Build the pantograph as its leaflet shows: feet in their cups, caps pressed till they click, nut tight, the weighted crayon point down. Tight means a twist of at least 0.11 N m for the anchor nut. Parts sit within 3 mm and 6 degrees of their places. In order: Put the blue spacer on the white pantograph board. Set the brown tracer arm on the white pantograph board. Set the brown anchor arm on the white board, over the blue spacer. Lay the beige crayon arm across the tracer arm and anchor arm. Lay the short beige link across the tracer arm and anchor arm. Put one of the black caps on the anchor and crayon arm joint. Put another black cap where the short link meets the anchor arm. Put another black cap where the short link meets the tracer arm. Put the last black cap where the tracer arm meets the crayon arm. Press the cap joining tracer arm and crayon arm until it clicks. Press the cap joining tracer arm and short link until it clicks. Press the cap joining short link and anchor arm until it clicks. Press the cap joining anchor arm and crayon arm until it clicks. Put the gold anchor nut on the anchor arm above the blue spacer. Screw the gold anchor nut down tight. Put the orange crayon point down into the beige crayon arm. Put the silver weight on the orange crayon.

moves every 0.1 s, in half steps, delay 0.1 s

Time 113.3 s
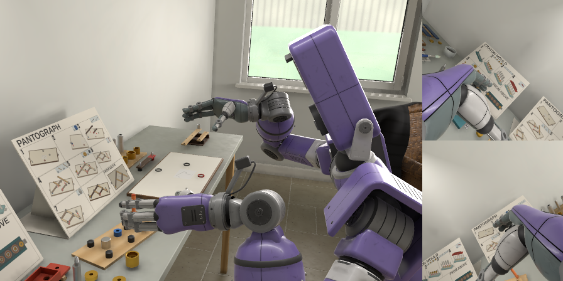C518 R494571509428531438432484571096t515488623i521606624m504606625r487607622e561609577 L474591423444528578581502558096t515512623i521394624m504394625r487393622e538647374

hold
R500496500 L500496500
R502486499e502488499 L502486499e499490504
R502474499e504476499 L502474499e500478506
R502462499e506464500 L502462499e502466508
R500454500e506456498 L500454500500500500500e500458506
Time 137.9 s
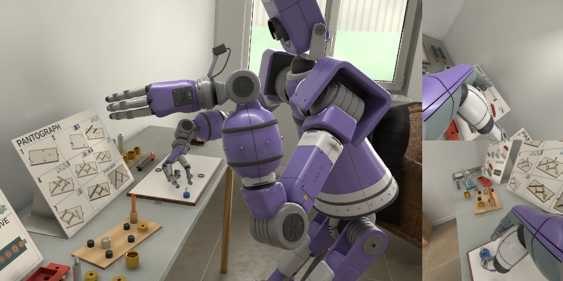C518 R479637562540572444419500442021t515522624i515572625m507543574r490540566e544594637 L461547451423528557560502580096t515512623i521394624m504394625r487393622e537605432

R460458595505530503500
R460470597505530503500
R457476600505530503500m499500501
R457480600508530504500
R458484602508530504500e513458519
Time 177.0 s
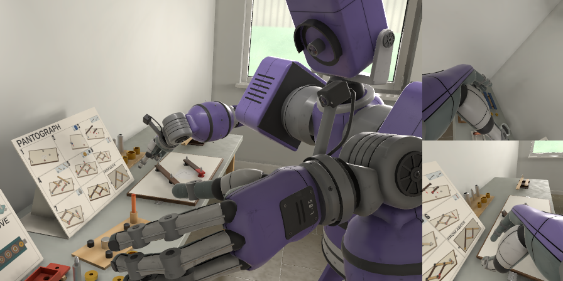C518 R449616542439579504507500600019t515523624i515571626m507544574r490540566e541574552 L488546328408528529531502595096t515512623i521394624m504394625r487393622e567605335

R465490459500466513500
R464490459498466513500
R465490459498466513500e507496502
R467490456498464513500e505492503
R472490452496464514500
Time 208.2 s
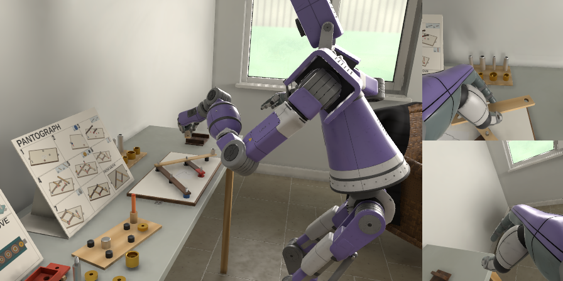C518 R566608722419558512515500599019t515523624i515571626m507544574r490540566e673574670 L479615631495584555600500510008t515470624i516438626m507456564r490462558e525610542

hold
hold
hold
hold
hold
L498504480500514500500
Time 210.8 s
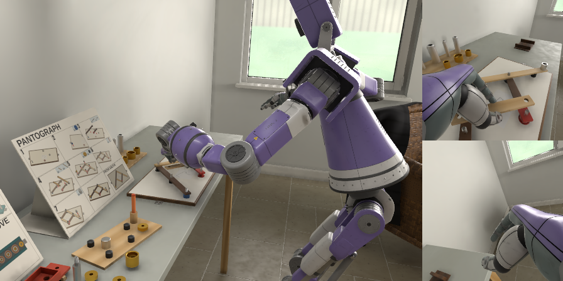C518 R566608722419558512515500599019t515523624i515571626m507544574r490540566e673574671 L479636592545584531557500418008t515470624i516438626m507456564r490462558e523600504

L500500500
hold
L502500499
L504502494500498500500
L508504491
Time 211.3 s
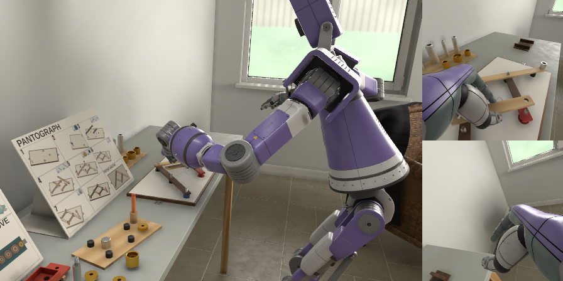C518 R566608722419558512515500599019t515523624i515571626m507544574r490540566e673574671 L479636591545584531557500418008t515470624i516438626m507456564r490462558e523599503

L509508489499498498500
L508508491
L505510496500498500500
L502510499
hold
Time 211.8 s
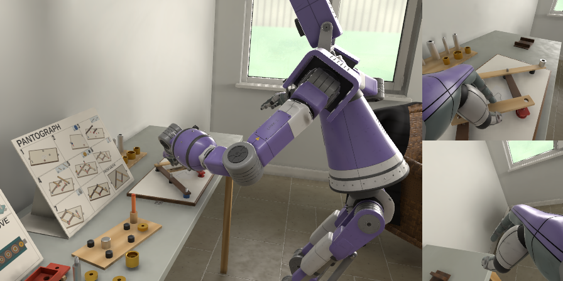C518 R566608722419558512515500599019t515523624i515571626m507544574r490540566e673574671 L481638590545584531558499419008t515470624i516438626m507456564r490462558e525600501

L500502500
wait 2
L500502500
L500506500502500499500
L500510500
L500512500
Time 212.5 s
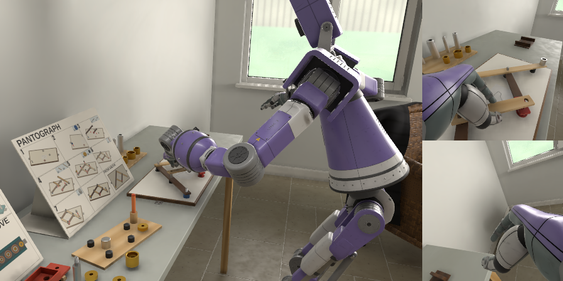C518 R566608722419558512515500599019t515523624i515571626m507544574r490540566e673574671 L481639589545584532558500419008t515470624i516438626m507456564r490462558e525600501

L500512500
L500510500
L500510500
L500512500
L500512500
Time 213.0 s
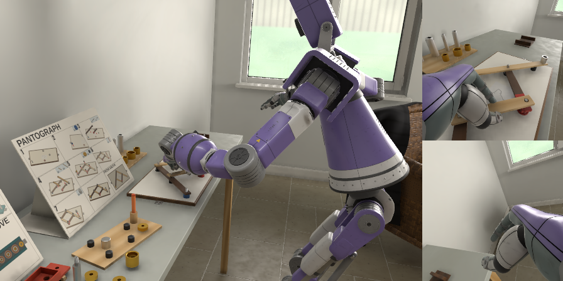C518 R566608722419558512515500599019t515523624i515571626m507544574r490540566e673574671 L481642590545583532558500419008t515470624i516438626m507456564r490462558e526601502

L500510500
L500508500
hold
hold
Lt501487497i502513496
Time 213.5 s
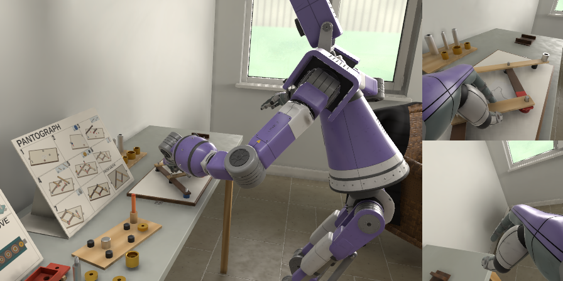C518 R566608722419558512515500599019t515523624i515571626m507544574r490540566e673574671 L481644590545583532559500419009t515471625i516438626m507456564r490462558e526602502

Lt500496499i500504499
Lt500501500i500499500
Lt500501500i500499500
Lt500502500i500498500
Lt500502500i500498500
Lt500505500i500494500m500500502r500500501
Lt500505500i500493500m500500504r500499504
Lt500503500m500500506r500499505
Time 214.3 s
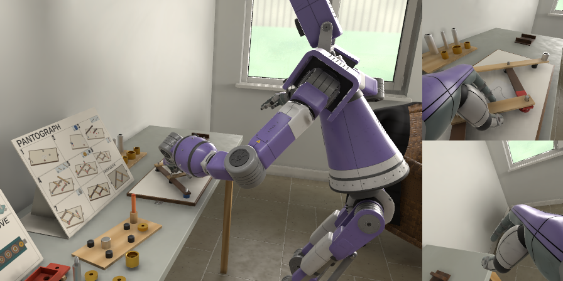C518 R566608722419558512515500599019t515523624i515571626m507544574r490540566e673574671 L481644590545583532559500419017t515476625i516431626m507457566r490462560e526602502

Lm500500506r500499504
Lm500500506r500499504
Lr500499503
L499496498i499501500r500499502
L494476494
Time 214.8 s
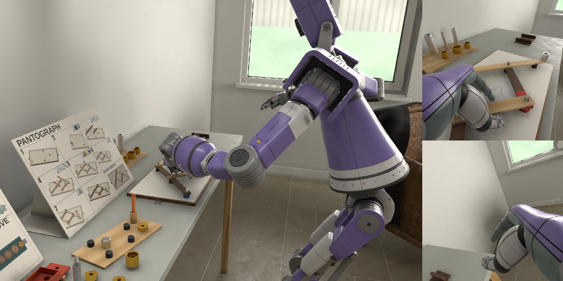C518 R566608722419558512515500599019t515523624i515571626m507544574r490540566e673574671 L481644589545583532559500419020t515477625i515429626m507457574r490460566e526602502

L489452485500498500500
L485442461502488499500
L484450438501476497500
L486460420503468497500
L490470413503464497500
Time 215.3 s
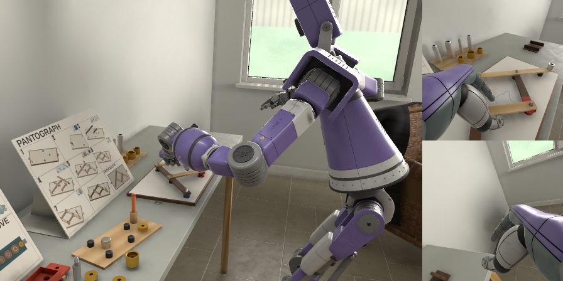C518 R566608722419558512515500599019t515523624i515571626m507544574r490540566e673574671 L477631578540583539570500428019t515477625i515429626m507457574r490460566e528595490

L491478408503464497500
L491482408503464497500
L491486408505464496500e544434429
L490488406505464496500e541420432
L490492406504464499500
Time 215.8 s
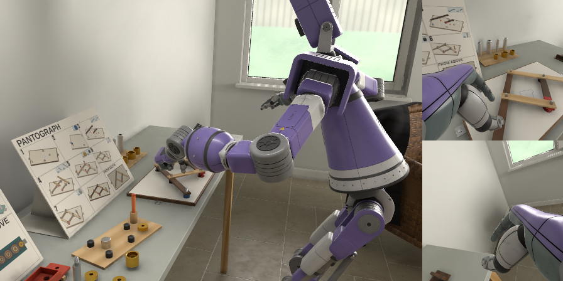C518 R566608722419558512515500599019t515523624i515571626m507544574r490540566e673574671 L474627554527580554589500455019t515477625i515429626m507457574r490460566e540580470

L492494410504466499500
L493494428504472499500
L495500451501480497500
L496504463501484497500
L498502461502484499500
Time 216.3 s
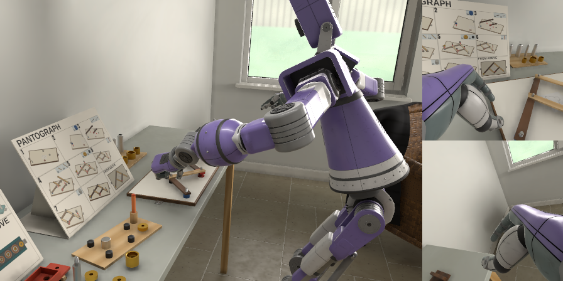C518 R566608722419558512515500599019t515523624i515571626m507544574r490540566e673574671 L472625538514578561597500477019t515477625i515429626m507457574r490460566e546563463

L498500448502480499500
L494498430502474499500
L493498414504466499500
L492498406504464501500e566530491
L492498406504464501500
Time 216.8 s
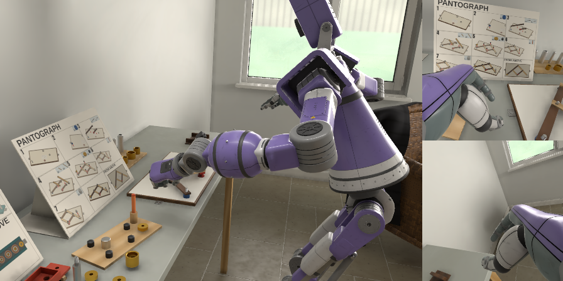C518 R566608722419558512515500599019t515523624i515571626m507544574r490540566e673574671 L470625519499576565600500502019t515477625i515429626m507457574r490460566e562573460

L491500408504464501500
L491504408504462501500
L490508411503464501500
L491510408503464501500
L492512412504464501500e526510502
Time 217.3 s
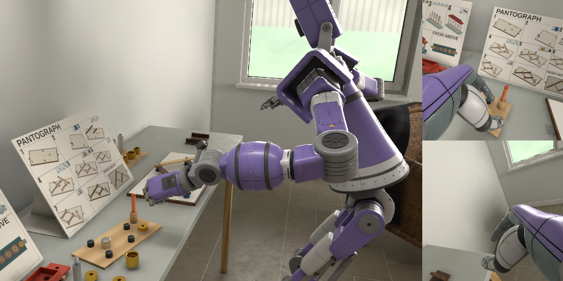C518 R566608722419558512515500599019t515523624i515571626m507544574r490540566e673574671 L466626495477574563594500534019t515477625i515429626m507457574r490460566e573577460

L490518413505462503500e520512504
L486530418503462503500
L482540439503466501500
L480552471503474501500
L480550498501484502500
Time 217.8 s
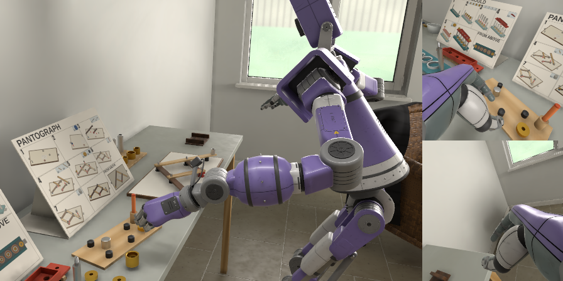C518 R566608722419558512515500599019t515523624i515571626m507544574r490540566e673574671 L462634478458571556580500560019t515477625i515429626m507457574r490460566e575585462

L487530506
hold
L500500500500498500500
hold
hold
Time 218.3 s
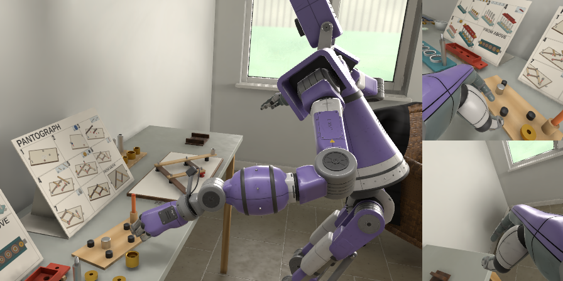C518 R566608722419558512515500599019t515523624i515571626m507544574r490540566e673574671 L460638479455571555577500563019t515477625i515429626m507457574r490460566e574590465

L487512506t500499500i500501500
L474526511
L467534515t500499500
L466536519498502501500
L473532519
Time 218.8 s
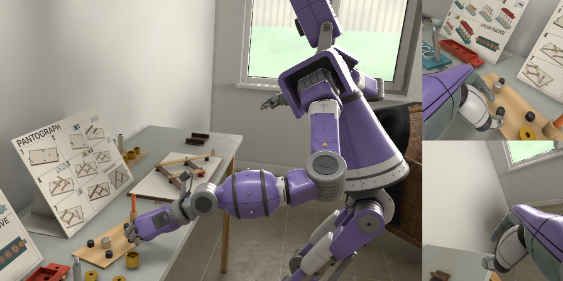C518 R566608722419558512515500599019t515523624i515571626m507544574r490540566e673574671 L454644482456571555578500563018t515476625i515430626m507457574r490460566e567593468

L482524516500500500500
L490514509
hold
L500502500
hold
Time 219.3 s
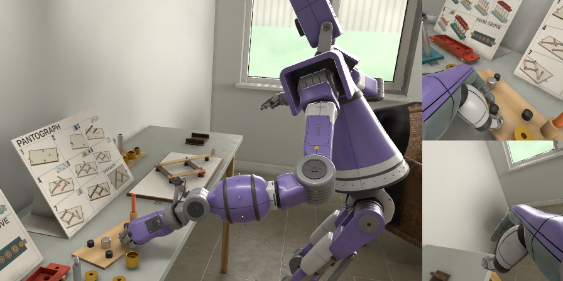C518 R566608722419558512515500599019t515523624i515571626m507544574r490540566e673574671 L451648484456571555578500563018t515476625i515430626m507457574r490460566e564596470

Lt500497500i500505500
Lt500494500i500507500
Li501507500
Lt500495500i501508500
Lt500495500i501507500
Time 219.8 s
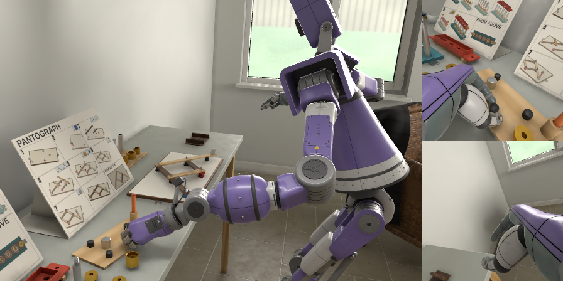C518 R566608722419558512515500599019t515523624i515571626m507544574r490540566e673574671 L451648484456571555578500563008t515470625i516438626m507457574r490460566e565596470

Lt500495500i501507500
Lt500496499i501505498
Lt500491497i501510496m500500498r500499498
Lt501485495i502515494m500500497r500500497
Lt501484495m500500497r500500497
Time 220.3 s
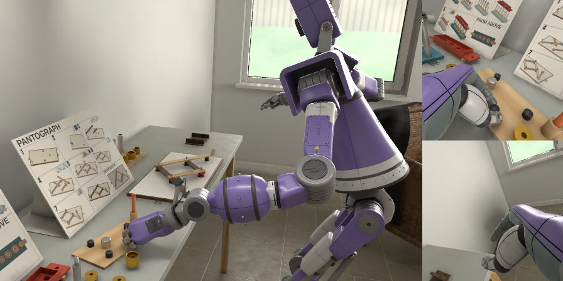C518 R566608722419558512515500599019t515523624i515571626m507544574r490540566e673574671 L452648484456571555578500563005t515469625i516442626m507457572r490459564e565596470

Lt501484495i502515495m500500497r500500497
Lm500500497r500500497
L500494500m500500497r500500497
L503472503i503516494m500500497r500499497
L508446510500502500500
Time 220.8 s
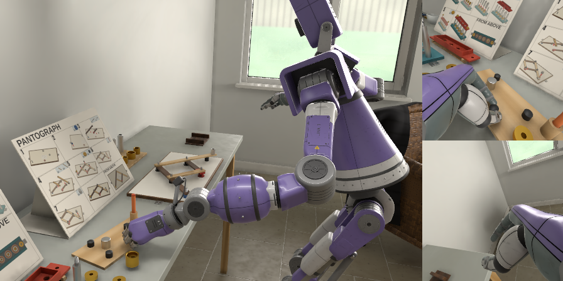C518 R566608722419558512515500599019t515523624i515571626m507544574r490540566e673574671 L452646484456571555578500563005t515468624i516441626m507456568r490459560e565595470

L521434537500510500500m500500497r500499497
L536434564500518500500
L544442582500522500500m500500497r500499498
L544450591500524500500
L539458601502524499500e511486490
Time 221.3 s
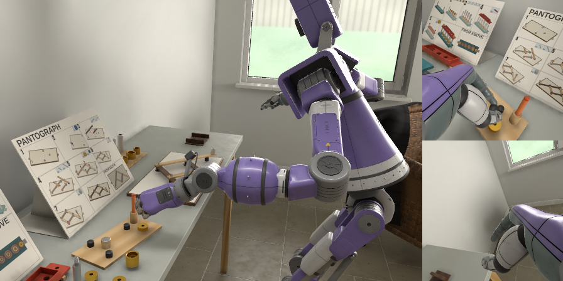C518 R566608722419558512515500599019t515523624i515571626m507544574r490540566e673574671 L461630500464571560586500551005t515468624i516442626m507456564r490458556e572592466

L532464605502524499500t502485495m500499499r500499499
L521474609500524500500
L509482611500524500500
L501488613502524499500
L497488613502524499500
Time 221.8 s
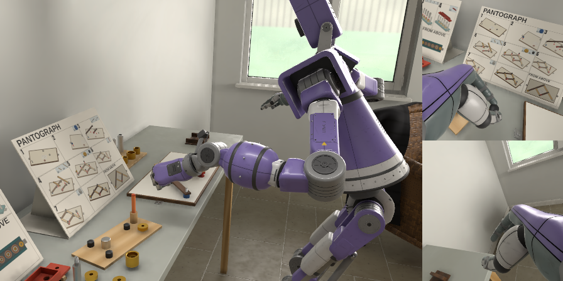C518 R566608722419558512515500599019t515523624i515571626m507544574r490540566e673574671 L466624529477571567595500532005t515468624i516442626m507455563r490457555e566592467

L497490613500524500500
L498490614500524500500
L492496612500524500500
L487498614500524500500
L478506612500524500500
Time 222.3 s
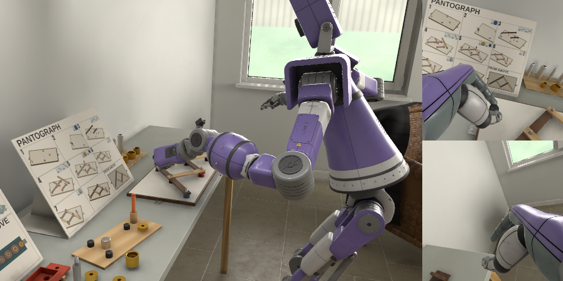C518 R566608722419558512515500599019t515523624i515571626m507544574r490540566e673574671 L465622559492571570599500511005t515468624i516442626m507455563r490457555e548597476

L471512611502522499500
L462518607502522499500
L456524605500524500500
L454530603500524500500
L455534599500522500500
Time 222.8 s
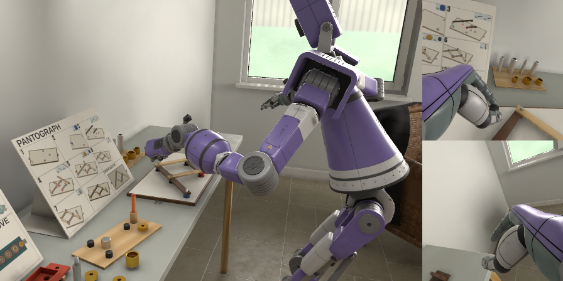C518 R566608722419558512515500599019t515523624i515571626m507544574r490540566e673574671 L456627587508571570599499490005t515468624i516442626m507455563r490457555e530604498

L469542580500516500500
L484546560501510502500
L495534531501504502500
hold
L500502500
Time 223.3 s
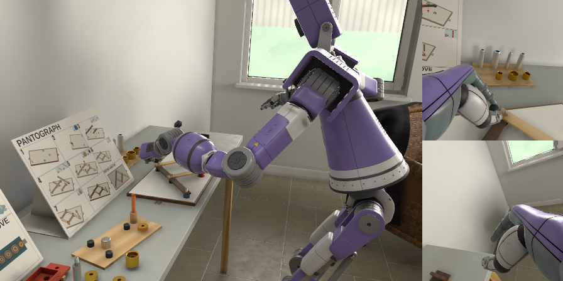C518 R566608722419558512515500599019t515523624i515571626m507544574r490540566e673574671 L452635600513571569598500481005t515468624i516442626m507455563r490457555e525606511

hold
L501500502
L502500512
L504500524
L504500532
L504500532
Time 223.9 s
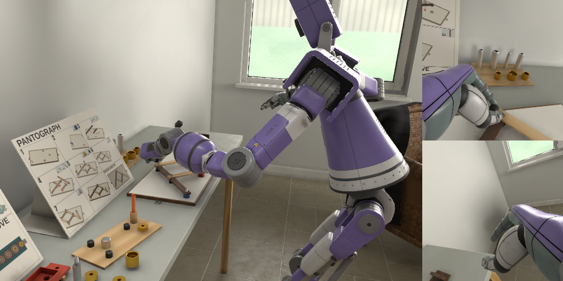C518 R566608722419558512515500599019t515523624i515571626m507544574r490540566e673574671 L453635603513571569598500481005t515468624i516442626m507455563r490457555e525607514

L504506526
L504510518
L501508510
hold
hold
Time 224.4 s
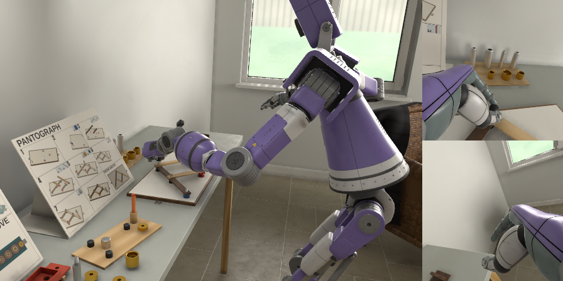C518 R566608722419558512515500599019t515523624i515571626m507544574r490540566e673574671 L453636608513571569598500481005t515468624i516442626m507455563r490457555e525608518

hold
L502502499t503485496i502515495
L500506500
L500510500500502500500
L500510500
L499510498
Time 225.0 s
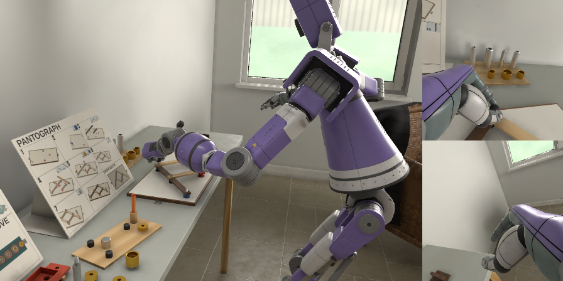C518 R566608722419558512515500599019t515523624i515571626m507544574r490540566e673574671 L454638609514571569598500481005t517468625i516441626m507455563r490457555e525608518

L500510500
L502510499
L502508499t500485495
L500506500
L500504500
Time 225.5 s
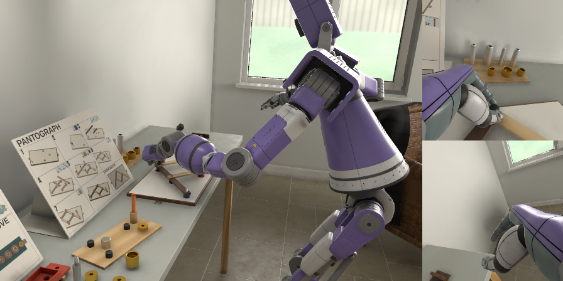C518 R566608722419558512515500599019t515523624i515571626m507544574r490540566e673574671 L454640608514571569598500480005t517468624i516441626m507455563r490457555e525609518

hold
hold
Lt499493498i501508497
Lt499500500i500501500
Lt500501500i500499500
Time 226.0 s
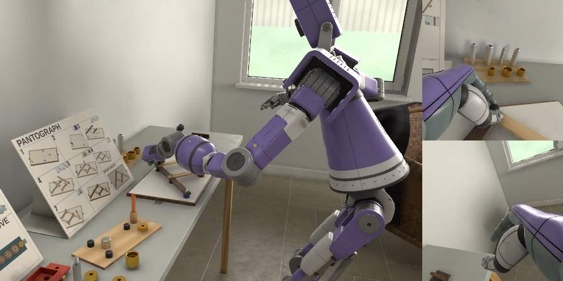C518 R566608722419558512515500599019t515523624i515571626m507544574r490540566e673574671 L454640608514571569598500480006t517469624i516441626m507455563r490457555e525609518

Lt500501500i500498500
Lt500502500i500498500
Lt500502500i500497500
Lt499508500i499491500m500501504r500502504
Lt499506500i499492499r500503506
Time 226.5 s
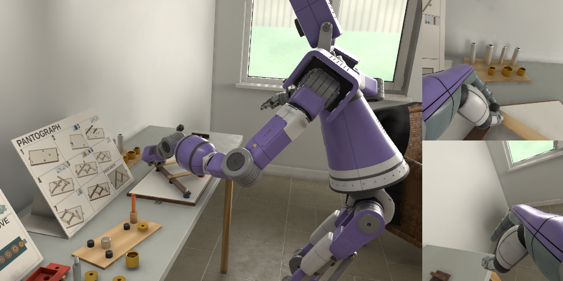C518 R566608722419558512515500599019t515523624i515571626m507544574r490540566e673574671 L454640608514571569598500480011t517472625i516437626m507455563r490457555e525609518

Lt499503499m499501508r500502508
Lt499499500
Lt499499500m500499504r500500504
Li500501500m500500502
L498486494m500500502r500500502
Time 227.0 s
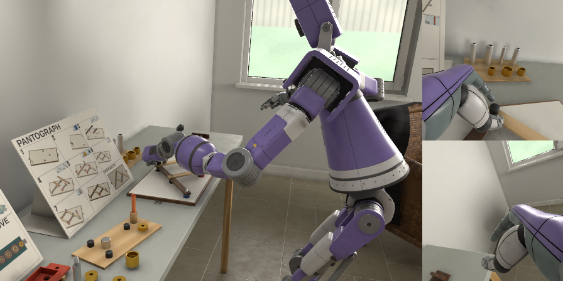C518 R566608722419558512515500599019t515523624i515571626m507544574r490540566e673574671 L454640608514571569598500480018t515476625i515430625m506456571r490460565e525609518

L496462482m500500502
L497440459500494500500m500500502
L501432432500486500500
L505436412500480500500e517480423
L506442401502478499500
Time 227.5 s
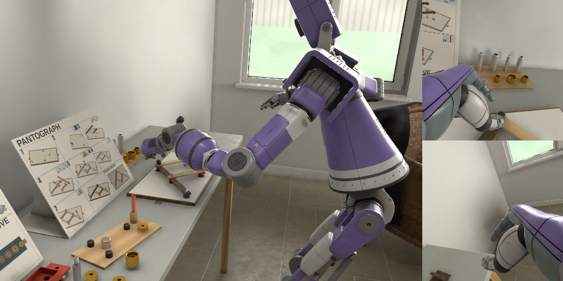C518 R566608722419558512515500599019t515523624i515571626m507544574r490540566e673574671 L453628598509571570599500487017t515476624i515431625m506457574r490459566e527605506

L506450397501478497500
L507460394499478498500
L508468390500478500500
L507478386500478500500
L508486388500478500500
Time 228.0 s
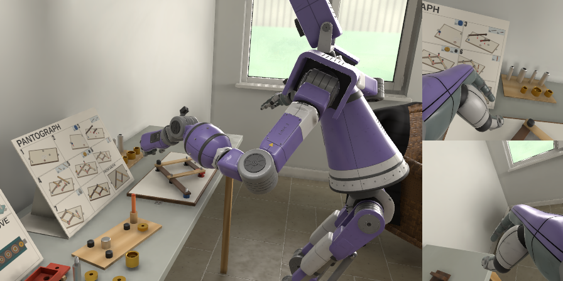C518 R566608722419558512515500599019t515523624i515571626m507544574r490540566e673574671 L454617570494571570600500508017t515476624i515431625m506457574r490459566e537598485

L508494388500478500500
L507498386500478500500
L507498386500478500500
L506500384500476500500
L507504386499476498500
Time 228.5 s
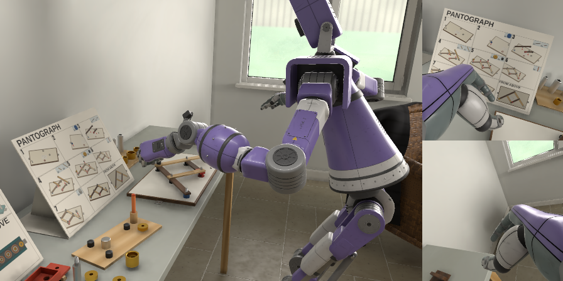C518 R566608722419558512515500599019t515523624i515571626m507544574r490540566e673574671 L456615540480571568596500528017t515476624i515431625m506457574r490459566e552588469

L506512384499476498500
L508522388500476500500
L508532388500476500500
L508542390500476500500
L504552398500476500500
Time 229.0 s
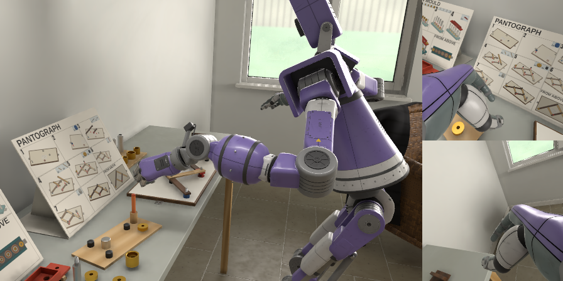C518 R566608722419558512515500599019t515523624i515571626m507544574r490540566e673574671 L457620510466571562588500548017t515476624i515431625m506457574r490459566e567591466

L501564407500476500500
L494570437498480501500e512528517
L486574475498484501500
L484556501500490500500
L492528507
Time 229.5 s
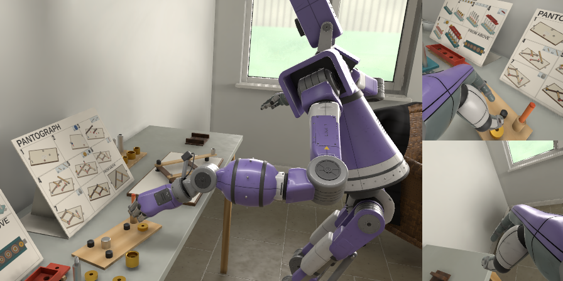C518 R566608722419558512515500599019t515523624i515571626m507544574r490540566e673574671 L455637494456571556578500562017t515476624i515431625m506457574r490459566e570599471

hold
hold
hold
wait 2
L498498501
hold
